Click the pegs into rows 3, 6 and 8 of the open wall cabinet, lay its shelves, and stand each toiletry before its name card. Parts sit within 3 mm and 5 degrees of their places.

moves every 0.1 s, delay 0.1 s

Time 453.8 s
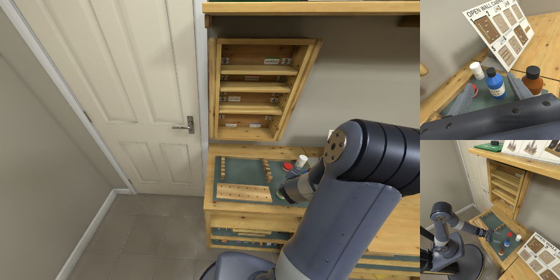C540 R617636349572537558563500422067e563536286

hold
R504504502
R508509505
R514517510
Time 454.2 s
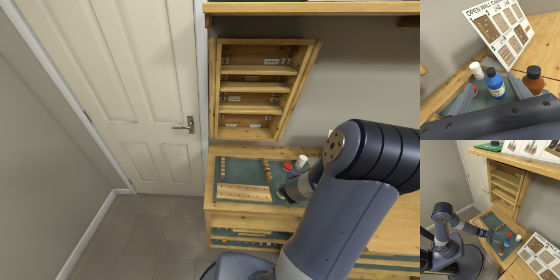C540 R619638350572537558563500422067e564537288

R518522513
R520525515
R520525515
R519524515
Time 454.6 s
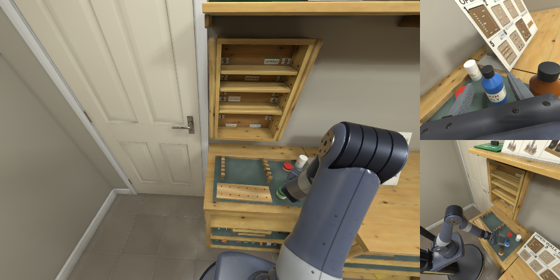C540 R627648357572537558563500422067e573546299

R517522513
R512516509500499500500
R508510505500499500460
R504503502500500500460
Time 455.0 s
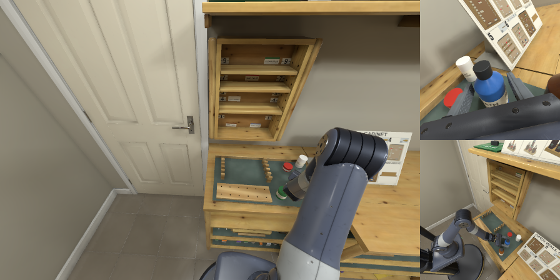C540 R633656361572537559563500422062e578554304

R500500500500500500460
R499499499500500500460
R500499499500500500490
R500499499500500500490
R500498499500500500490
R500492499
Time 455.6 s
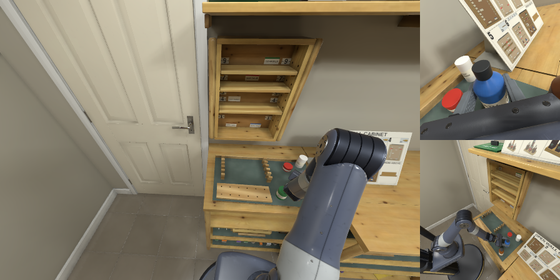C540 R633656361572537559563500422051e578554304

R500482499
R499467499
R497453501
R486448506500497500500
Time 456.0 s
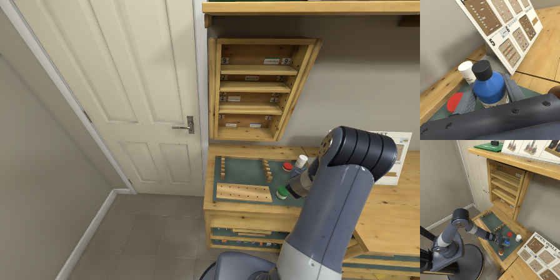C540 R633646361572537559563500422051e573544296

R473450513500493500500
R460461520501489500500
R450473526501486500500
R445484528500485500500
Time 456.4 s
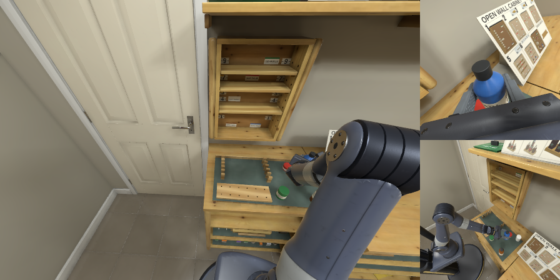C540 R620627369564537567572500431051e562535285

R443488529500484500500
R442490529501484500500
R442490529501484500500
R443491529500484500500
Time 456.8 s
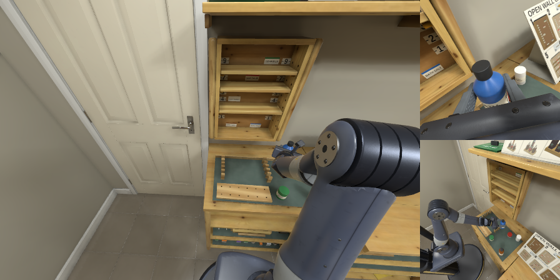C540 R594622381547537580586500449051e554533284

R444491529500485500500
R452492534500486500500
R463493538500488500500
R481495535501493500500
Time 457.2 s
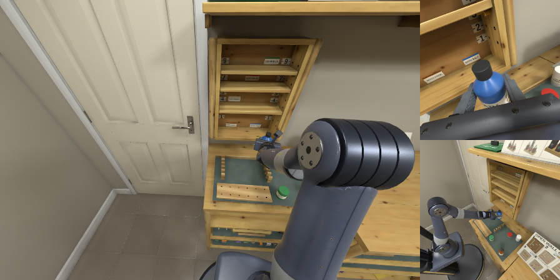C540 R573619395529537588595500468051e550535288

R495497529501497500500
R502499519
R504499510
hold
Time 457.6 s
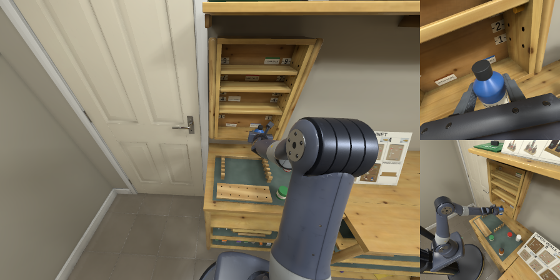C540 R570618406525537590596500473051e550538293

R501499500
hold
hold
R502499504
R504499510
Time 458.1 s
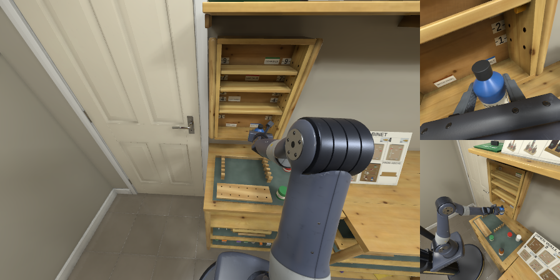C540 R570618407525537590596500473051e550538294

R506499519
R508499527
R510498531
R510498532
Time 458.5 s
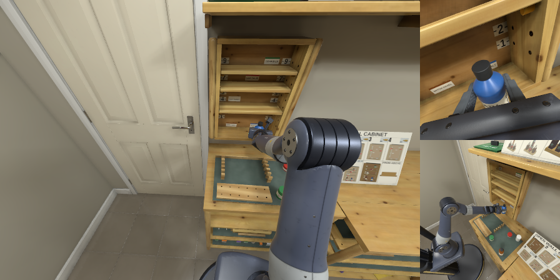C540 R573618417525537589596500473051e552543301

R508498530
R507499525
R505501515
R502503506
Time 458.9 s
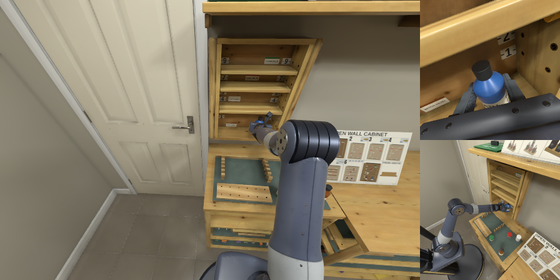C540 R576618430525537590596500473051e553549308

hold
R500500499
hold
hold
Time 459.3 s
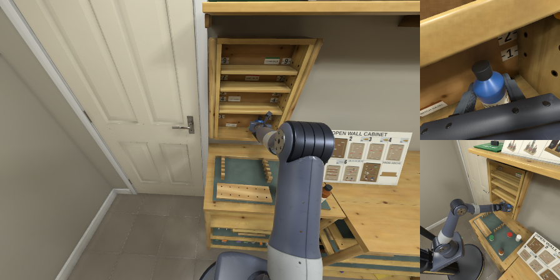C540 R576619431525537590596500473051e553550309

R501500499500500500511
hold
R500499499
hold
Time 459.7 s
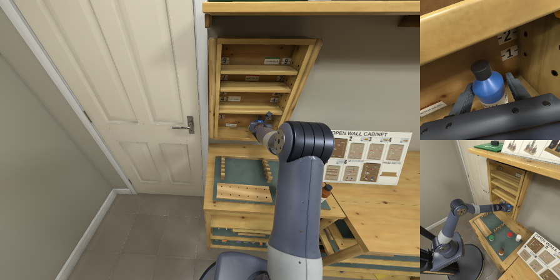C540 R576620431525537590596500473062e553550309

R499498495
R497498488
R494498476
R491498464
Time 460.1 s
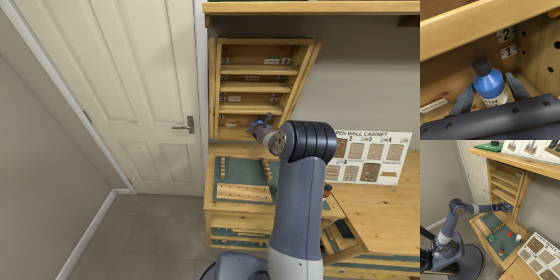C540 R575619426525537590596500473062e553547306

R489498453
R489499445500501500500
R496500440500505500500
R506500438500509500500
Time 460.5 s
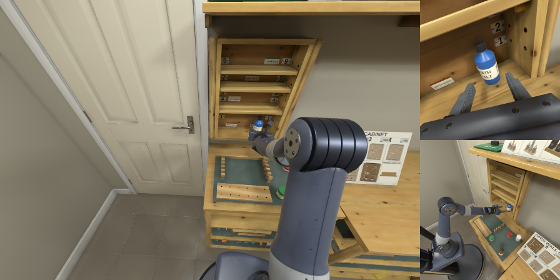C540 R571619403528536589595500470062e550537292

R516500438500513501500
R526500439499517500500
R533500440499519500500
R536500440500520500500
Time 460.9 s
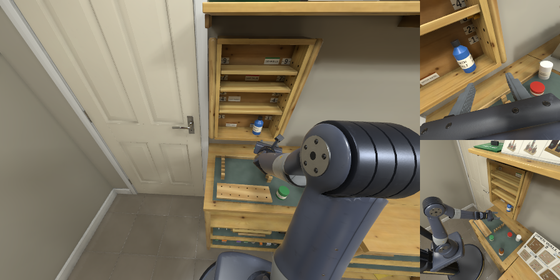C540 R581619377547537580586501450062e549531278

R537500440500522500500
R537501440499522500500
R536501440499521500500
R536500438499522500500
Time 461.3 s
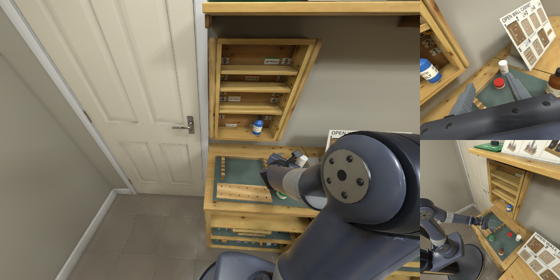C540 R596619351569537563567500426062e549527267

R536503441500522500500
R536509443500521500500
R533518455499517500500
R526528474499511500500
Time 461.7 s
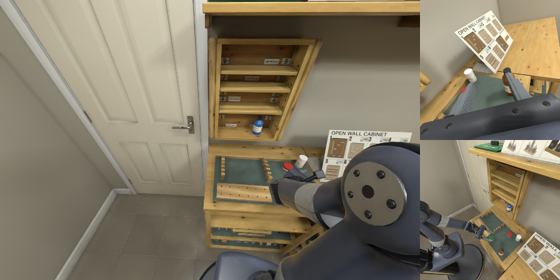C540 R610623328583537541544500410062e551527265

R519529489500506500500
R511521497
R504511500
R501504500
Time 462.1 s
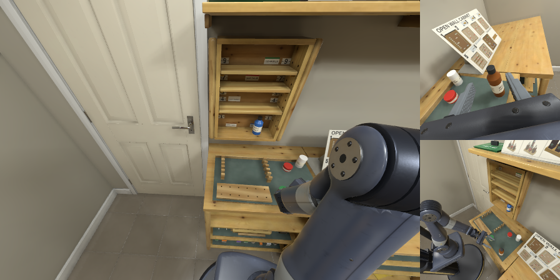C540 R615632326585537537539500408062e556531277

hold
hold
R506505501
R512511504
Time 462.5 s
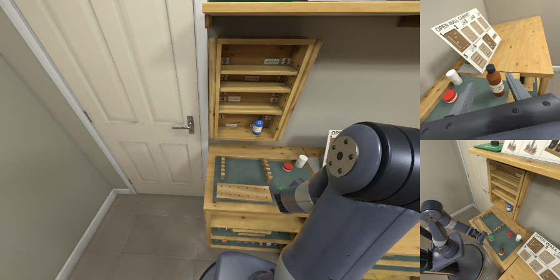C540 R616633326585537536539500408062e557531279

R520520508
R526526510
R528529510
R527529510
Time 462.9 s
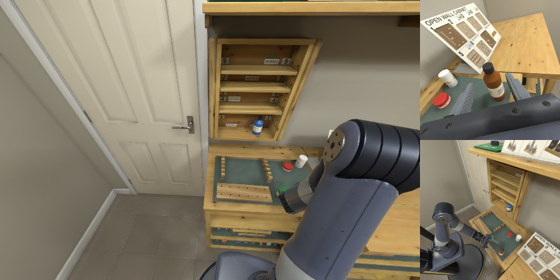C540 R626643330585537536539500408062e567539291

R526528510
R524526510
R518519507
R511511504500500500460
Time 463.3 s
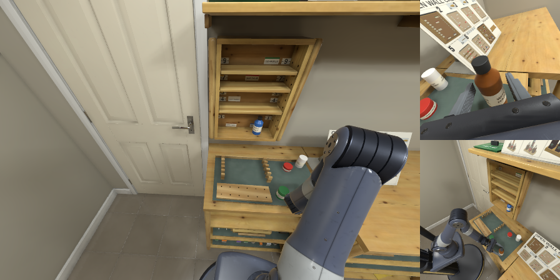C540 R636654334586537536539500408062e578549300

R504505501500500500460
R500501500500500500460
R500500499500500500460
R500500499500500500460
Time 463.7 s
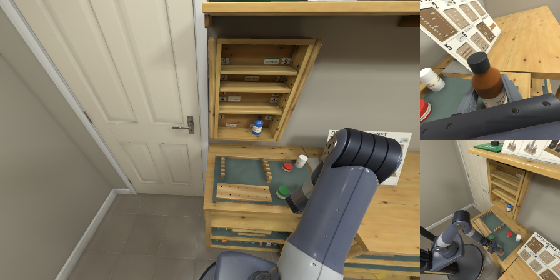C540 R638656335586537536539500408045e579551301

R500500499500500500490
R500498499500500500490
R500490499500500500490
R500479499
R498461500
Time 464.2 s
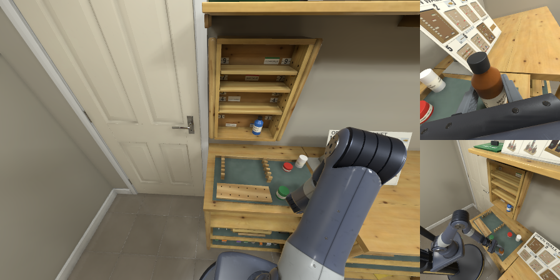C540 R638652335585537536539500408045e577547297

R494447503500498499500
R480446512500493500500
R464453522500489500500
R451468531500485500500
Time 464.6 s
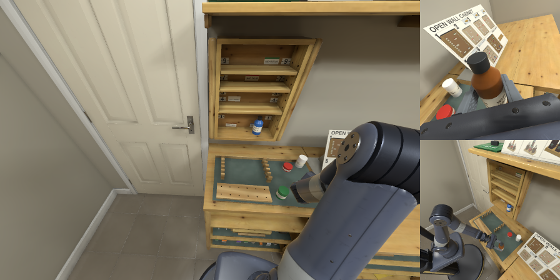C540 R629630340582537544547500412045e563533280

R444482536500482500500
R441490538500481500500
R439493538501480500500
R438494538501480500500
